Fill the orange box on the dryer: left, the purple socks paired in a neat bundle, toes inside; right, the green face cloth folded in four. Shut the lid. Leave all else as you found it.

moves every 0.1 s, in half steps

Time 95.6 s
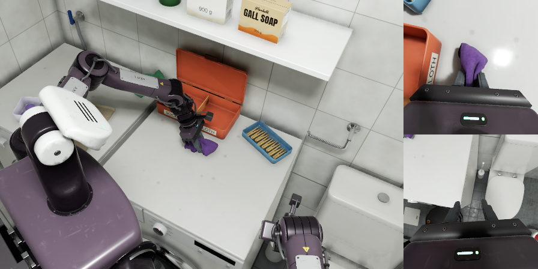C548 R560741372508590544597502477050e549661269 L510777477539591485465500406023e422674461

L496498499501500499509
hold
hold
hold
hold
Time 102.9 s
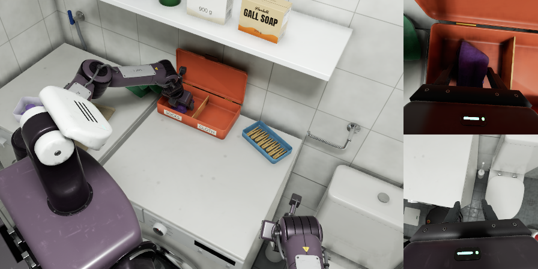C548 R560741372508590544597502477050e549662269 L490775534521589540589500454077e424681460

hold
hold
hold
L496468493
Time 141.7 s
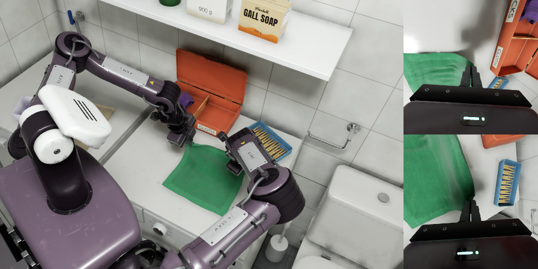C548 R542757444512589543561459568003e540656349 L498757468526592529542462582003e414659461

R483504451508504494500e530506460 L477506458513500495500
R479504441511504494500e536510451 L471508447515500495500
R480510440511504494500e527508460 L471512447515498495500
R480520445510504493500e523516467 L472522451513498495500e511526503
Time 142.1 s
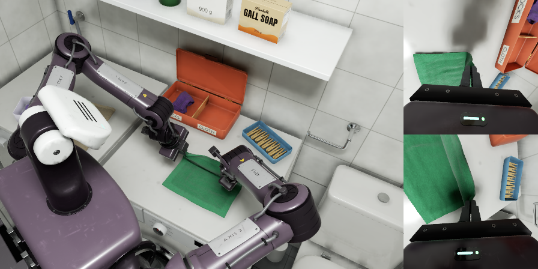C548 R537759432516585550560452564003e546656340 L492759457531588537540452578003e413660461

R482528449508504494500e525534466 L475530457513500495500e514538505
R482532452508504494500e523536467 L475534459513500495500
R483532451508504494500e518530473 L475532457513500495500
R483528451510504496500e516532474 L475530457513500495500
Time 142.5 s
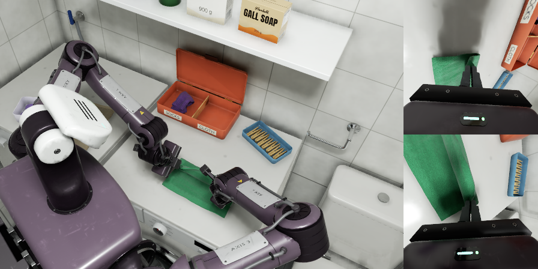C548 R532766422519582554560447560002e551662333 L488766448534583544539445574003e417666462

R483524451510504496500e518536467 L477526458511498497500
R486520456508504494500e515536470 L478522462511498497500
R488518461507504496500e512534470 L480520466511500497500
R486516462507504496500e512540464 L480518469511500497500
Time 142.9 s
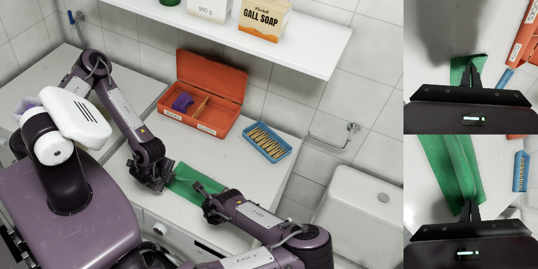C548 R528770414521578559559442556003e555669326 L484770440537578550537438570003e425672460

R489514465507504496530e513538463 L481516471510498498529
R495508476e505524477 L487510479
hold
R504500498 L496502502503498500500
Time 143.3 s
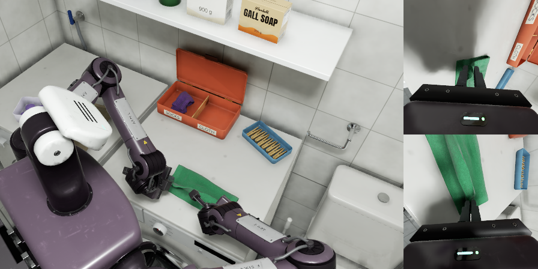C548 R527772410523577560559440554007e556674321 L482772436537577552536436568021e432677458

hold
hold
hold
hold
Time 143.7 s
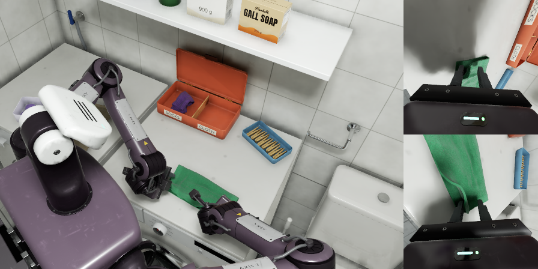C548 R527772410523576560559440554033e556674321 L482772436537576553536436568032e432678458

hold
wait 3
R497498500
hold
hold
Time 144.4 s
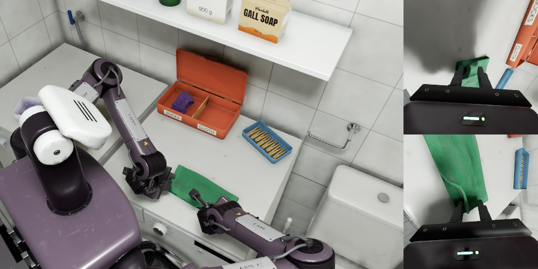C548 R527772410523576560559440554033e556674321 L482772436537576553536436568032e432678458

hold
R491476486 L493474485e517492497
R484452473499498501500 L485450472497500503500e537464491
R482438469486498509500 L484436471486502509500e503418500
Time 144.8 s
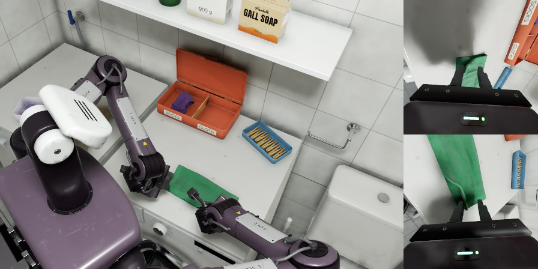C548 R524765407522578559559442555033e557672318 L481766433536578551537438569032e436675457

R489436468473502516500 L485436472476506519528e458396509
R515442462476518525500 L501450476482526530500e455420507
R540454452488534530500 L517466480494550538500e480452498
R560464444498544531500 L531478482505566541500e504468493
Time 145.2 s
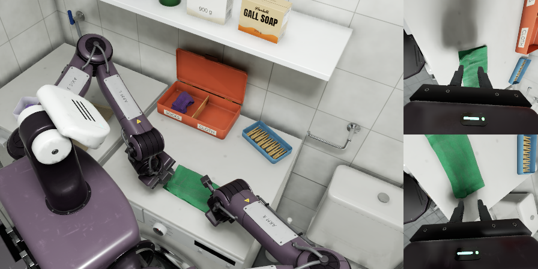C548 R530754398514588545578462550033e558664310 L482756429526590535567456560041e430658458

R569466439503548531500 L538484481511574538500e522474485
R571470438506550531500 L538486481512578537500e531480482
R568468441508550530500 L535486484511578535500e532482481
R567468442506550528500 L534486485509580534500e529480481
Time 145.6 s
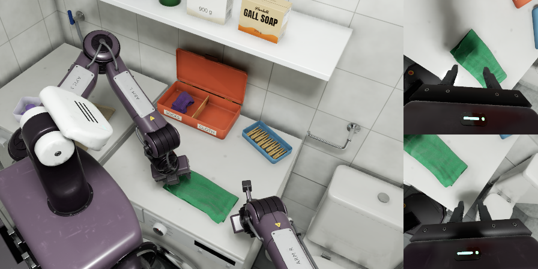C548 R546747385510589545597481515033e556664287 L491753425519594529597477508060e435653454

R567468442503552528500 L532488487508580532500e528478480
R565468443503552528500 L532488487508580530500
R561470448503548525500 L531488488506576528500
R538482467502528516500 L518492493503548517500
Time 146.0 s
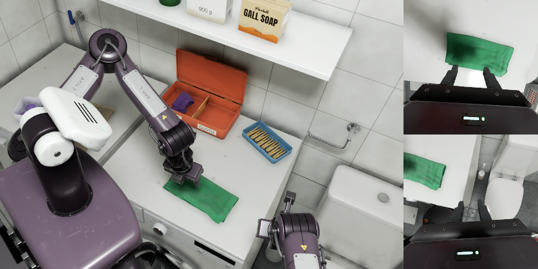C548 R560741373508590544598501479032e551666270 L498751422514596524588499453060e442648450

R511494488500508506500 L503496497500516506500
L496500502500502500500
L494500503
hold
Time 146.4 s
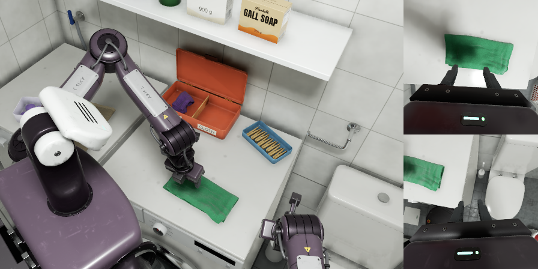C548 R560741373508590544597502478032e550666269 L498751422514596524587500451060e442648450

hold
hold
L496498502
hold
